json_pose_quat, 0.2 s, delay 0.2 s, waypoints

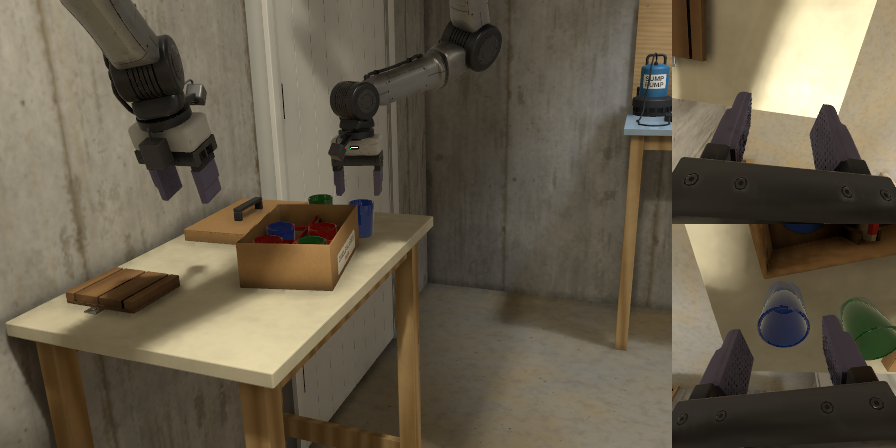R 217 -173 101, -1 0 -100, 97 24 -1, 65. L 258 297 214, 1 -31 -95, -100 -3 0, 55. Base. Camera -323 1009 426, 43 -85 -29, -90 -44 -5
{"right": {"position": [0.217, -0.173, 0.101], "rotation": [0.001, -0.618, -0.786, 0.004], "gripper": 0.065}, "left": {"position": [0.258, 0.297, 0.214], "rotation": [0.110, 0.707, -0.689, 0.113], "gripper": 0.055}, "base": [0.000, 0.000, 0.000]}

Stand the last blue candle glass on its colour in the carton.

{"right": {"position": [0.217, -0.177, 0.100], "rotation": [0.003, -0.618, -0.786, 0.000]}}
